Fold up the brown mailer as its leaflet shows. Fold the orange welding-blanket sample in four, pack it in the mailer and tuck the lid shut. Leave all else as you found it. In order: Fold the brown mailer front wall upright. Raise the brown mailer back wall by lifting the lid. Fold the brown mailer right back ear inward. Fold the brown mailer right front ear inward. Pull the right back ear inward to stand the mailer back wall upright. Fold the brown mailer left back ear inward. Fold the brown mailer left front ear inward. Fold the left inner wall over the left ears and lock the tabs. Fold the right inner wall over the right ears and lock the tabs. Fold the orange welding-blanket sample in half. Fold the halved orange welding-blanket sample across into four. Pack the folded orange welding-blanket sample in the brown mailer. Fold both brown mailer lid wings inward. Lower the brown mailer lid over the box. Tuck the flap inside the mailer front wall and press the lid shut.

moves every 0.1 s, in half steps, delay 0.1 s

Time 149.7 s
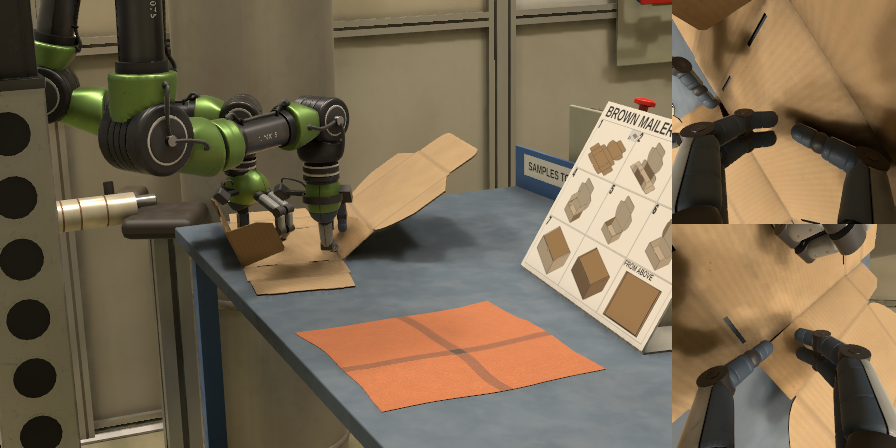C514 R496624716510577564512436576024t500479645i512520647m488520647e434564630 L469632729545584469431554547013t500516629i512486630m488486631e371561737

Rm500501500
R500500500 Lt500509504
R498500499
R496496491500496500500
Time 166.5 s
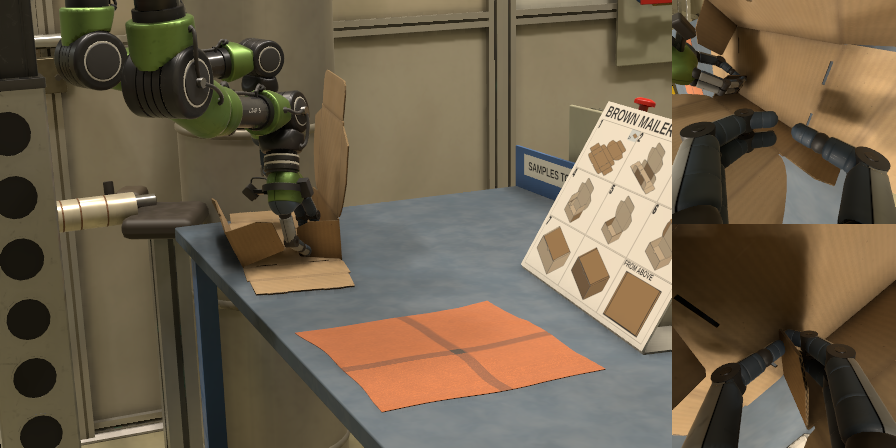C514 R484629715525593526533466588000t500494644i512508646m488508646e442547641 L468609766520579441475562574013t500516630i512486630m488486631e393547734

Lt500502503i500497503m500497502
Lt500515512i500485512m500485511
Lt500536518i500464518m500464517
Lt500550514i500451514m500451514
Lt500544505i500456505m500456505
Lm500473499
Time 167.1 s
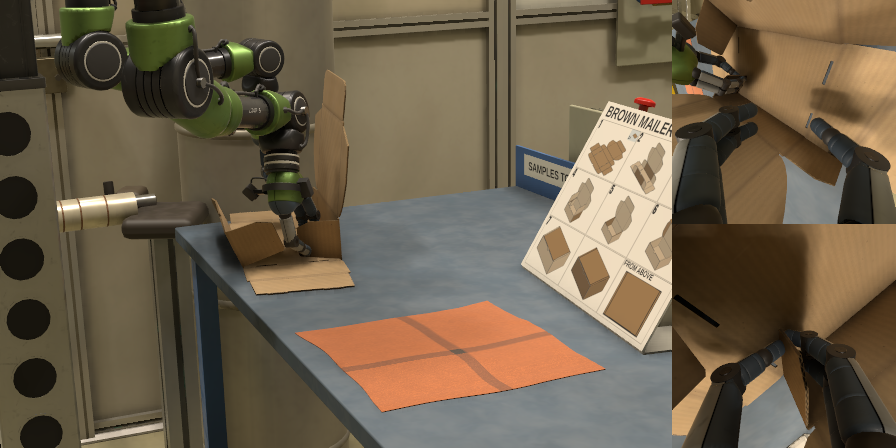C514 R484629715525593526533466588000t500493644i512507646m488508646e442547641 L468609766520579441475562574076t500548648i512454649m488455648e393547734

Lt500512497i500487497m500487497
hold
hold
L500500504500502500500t500498500i500501500m500502500
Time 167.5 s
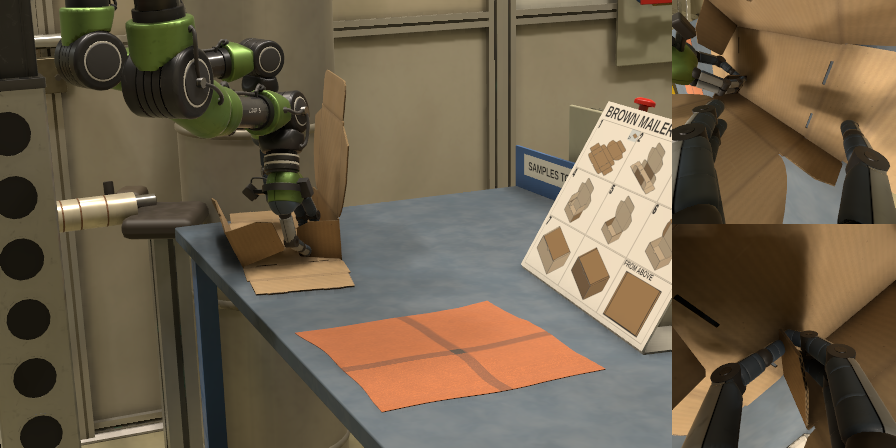C514 R484629715525593526533466588000t500493644i512507646m488508646e442547641 L468609766520579441475562574126t500575646i512427647m488427647e393547734

L501500514t500491503i500507502m500507502
L504502525498504499500t500495500i500505500m500505500
L505502532496504498500t500497499m500504500
L508504536496504498500t500500498i500502499m500503499
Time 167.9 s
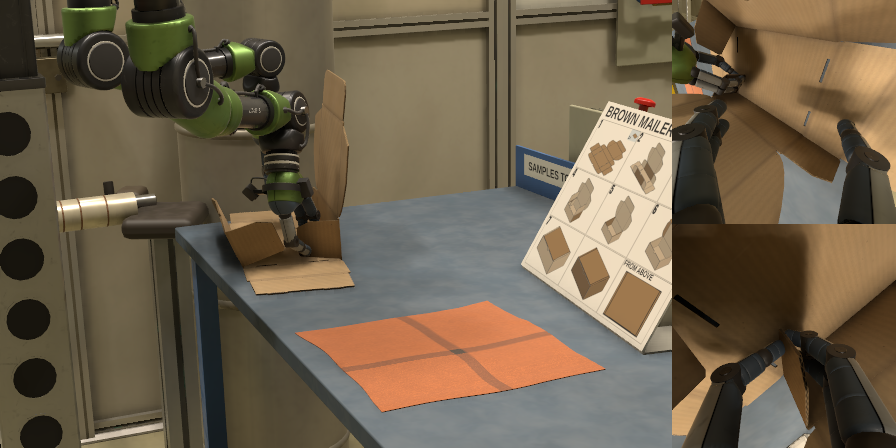C514 R484629715525593526533466588000t500493644i512507646m488508646e442547641 L468609768519578441476562574120t500569647i512431648m488432647e394547735

L508504536498504499500t500498499i500503499m500504499
L508504536498506499500t500496500i500504500m500504500
L508504536497506501500t500495500i500504500m500505500
L507502538t500496500i500505500m500504500
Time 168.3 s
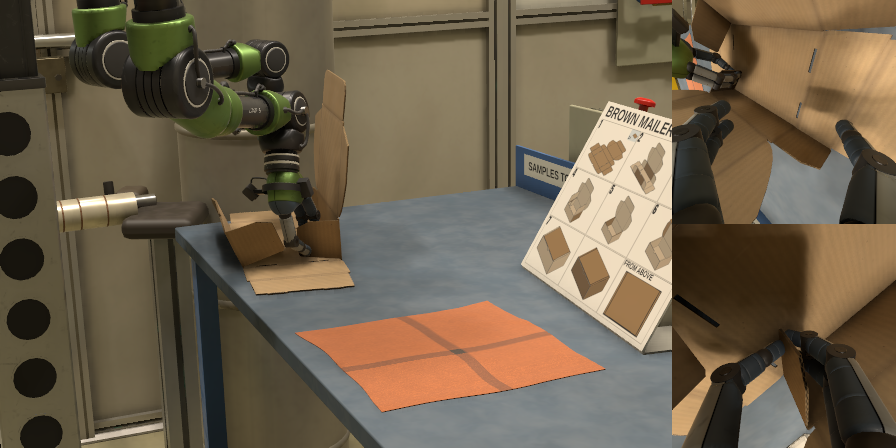C514 R484629715525593526533466588000t500493644i512507646m488508646e442547641 L470610775518577439478564574114t500567646i512435647m488436647e399547739

L508502536498504499500t500496500m500505500
L508502536496504498500t500496500i500504500m500505500
L508504536496506498500t500496500i500505500m500505500
L508504536t500496500m500505500
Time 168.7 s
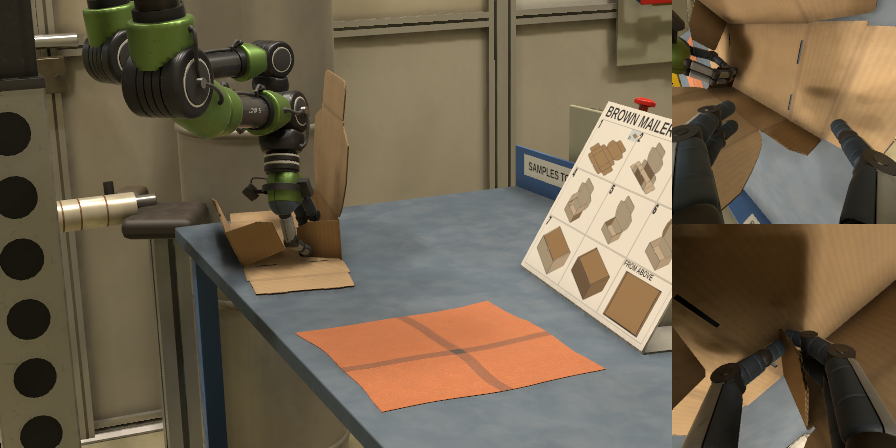C514 R484629715525593526533466588000t500493644i512507646m488508646e442547641 L471611780517576437480565573105t500562646i512440647m488441647e404547744

Ri500483491m500482492 L508506534498504499500t500496500i500505500m500505500
L512506532498504499500t500496500i500505500m500505500
L517506528t500492500i500505500m500505500
L520508522498502499500t500496500i500505500m500505500
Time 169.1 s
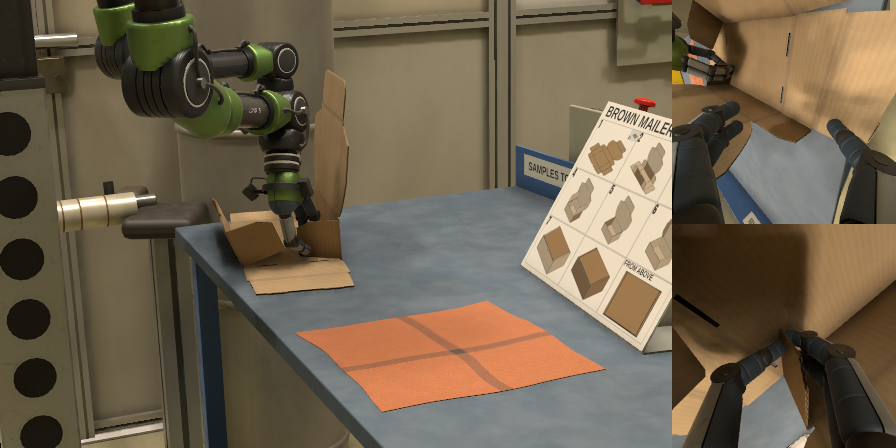C514 R484629715525593526533466588000t500493644i512507646m488508646e442547641 L473612787515574435483567572093t500557646i512445647m488447647e409546749

L523508520t500496500i500505500m500505500
L527510517498500499500t500496500i500505500m500505500
L530510516t500492500i500505500m500505500
L530512516t500496500i500505500m500505500
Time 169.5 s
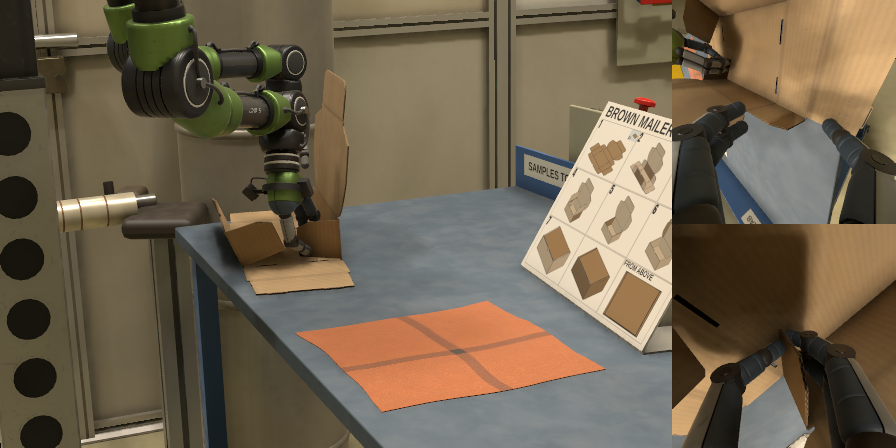C514 R484629715525593526533466588000t500493644i512507646m488507646e442547641 L477613791515573434484568572082t500552646i512451647m488453646e413544754

L528512515500500500500t500496500i500505500m500505500
L528512515498500499500t500496500i500505500m500505500
L529512514t500491500i500505500m500505500
L529510514498500499500t500495500i500505500m500505500
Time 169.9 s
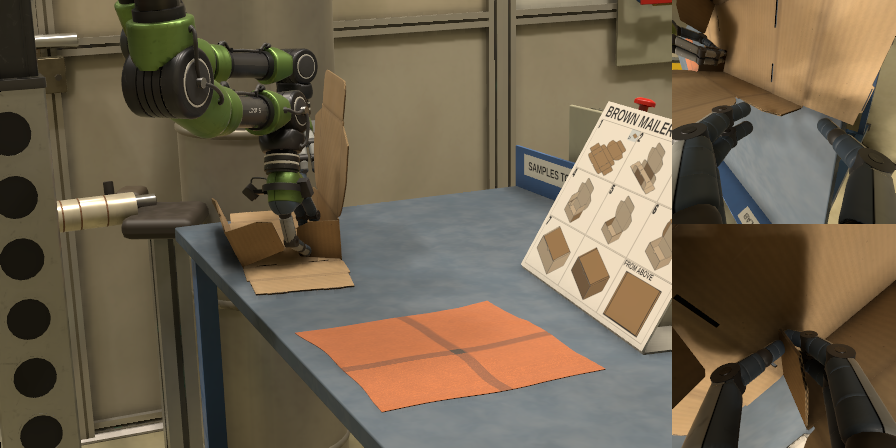C514 R484629715525593526533466588000t500493644i512507646m488507646e442547641 L482616794515573433484569571071t500546646i512457647m488458646e418542759

L527510513t500495500i500505500m500505500
L524512506t500495500i500505500m500505500
L522514501500500500500i500505500m500505500
L516514491t500495500i500505500m500505500
